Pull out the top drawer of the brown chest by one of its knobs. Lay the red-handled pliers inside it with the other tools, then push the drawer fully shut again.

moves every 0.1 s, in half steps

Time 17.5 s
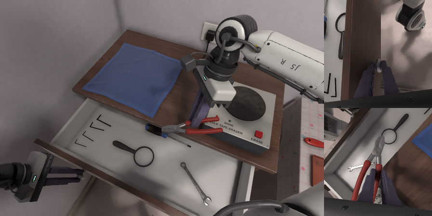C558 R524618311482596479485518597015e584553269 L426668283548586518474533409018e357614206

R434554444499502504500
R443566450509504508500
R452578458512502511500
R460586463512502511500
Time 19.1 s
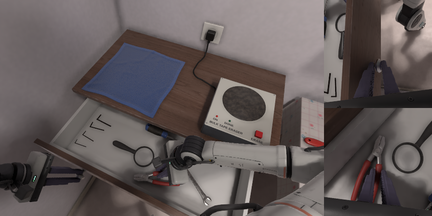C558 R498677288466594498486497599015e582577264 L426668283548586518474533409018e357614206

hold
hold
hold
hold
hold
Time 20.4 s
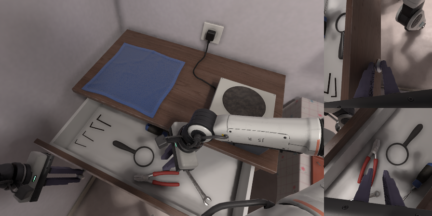C558 R504653292470595492487504599025e585556268 L426668283548586518474533409018e357614206

R521412519486498492500
R518426516487500493500
R512448514491500495500
R507468510
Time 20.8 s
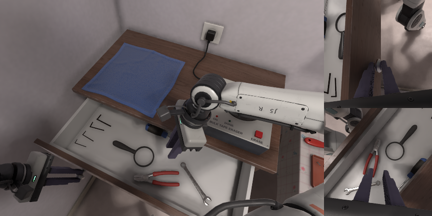C558 R507637295475596484487513598025e585550268 L426668283548586518474533409018e357614206

R503486503
R501496501499500499500
R500500500
R500502500
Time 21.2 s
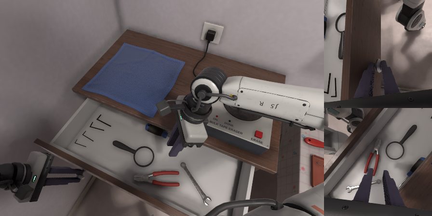C558 R508635296476596483487514598025e585551268 L426668283548586518474533409018e357614206

hold
L503498506
L506498514
L514498529506498497500
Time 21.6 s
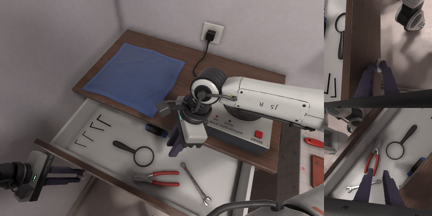C558 R508635296476596483487514598025e585551268 L427668283548586517474532409018e357614207

L522498550
L533498574510496495500
L539498588513494495500
L542498596514494494500
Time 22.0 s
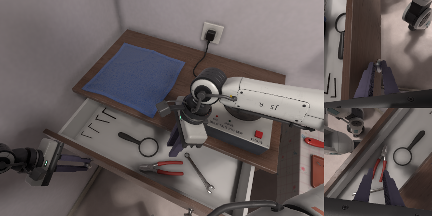C558 R508635296476596483487514598025e585551268 L432668295548586517474533409018e362614216

L545496604514494494500
L548496610514494494500
L548496610514492494500e560498559
L547496609515492495500e560494556
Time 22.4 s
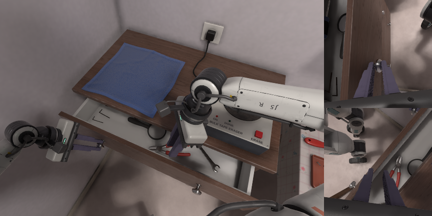C558 R508635296476596483487514598025e585551268 L440668314549585520476536410018e373613231

L545496607515492495500e557486556
L543496600515494495500e554482553
L537496589513494495500
L530496574513494495500
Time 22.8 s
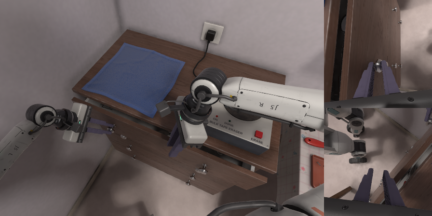C558 R508635296476596483487514598025e585551268 L448667331550583524478539411019e385608244

L526496563
L520496552511494497500
L517496543
L514496538
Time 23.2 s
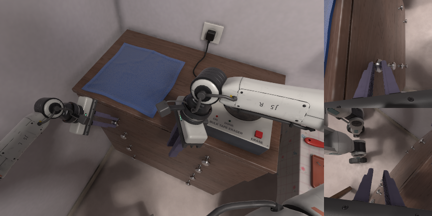C558 R508635296476596483487514598025e585551268 L451667337551583525479540411019e391604250

L514496535
L514494535
L511496532
hold
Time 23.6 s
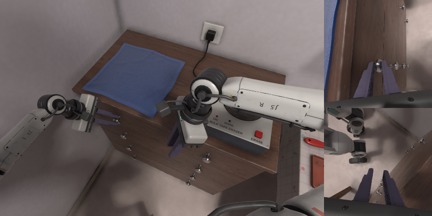C558 R508635295476596483487514598025e585551268 L452667339550583525479540411019e394601253

L509494525
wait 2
L503494514507498498510
L500494503503498500506
L497494500
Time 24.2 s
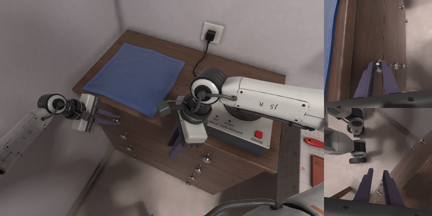C558 R508635296476596483487514598025e585551268 L452667339550583524478539411019e393601253

R500498500500500500536 L497494500504498498500
L494492500
L490488499501498499505
L483478492
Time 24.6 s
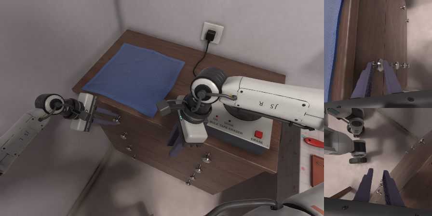C558 R508635296476596483487514598028e585551268 L451665339550582526479541411025e391602251

L475466485500500500525
L468460473
L463458463500500500528e454516471
L463462460e458516469
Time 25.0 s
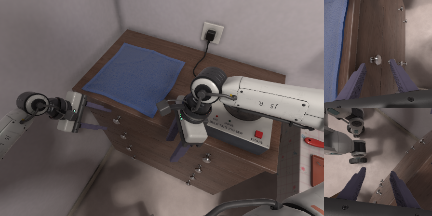C558 R508635296476596483487514598061e585551268 L444656334550582527480541411065e382605246

L470468467499502499505
L481478477
L488486486
L494494495
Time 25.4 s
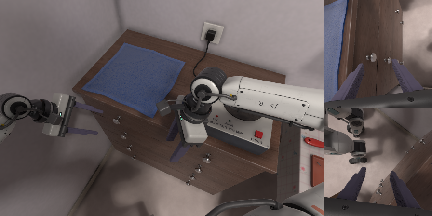C558 R508635296476596483487514598061e585551268 L440651329551582526479541411070e376606243

hold
hold
hold
hold
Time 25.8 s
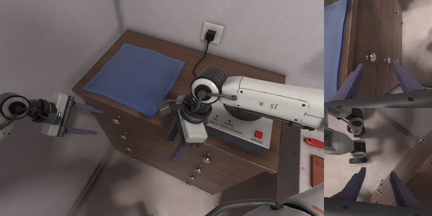C558 R508635296476596483487514598061e585551268 L439651328551582526479541411070e376606243

hold
hold
hold
hold
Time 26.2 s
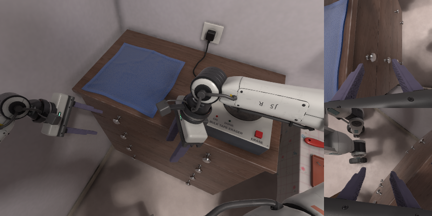C558 R508635296476596483487514598061e585551268 L439651328551582526479541411070e376606243

done
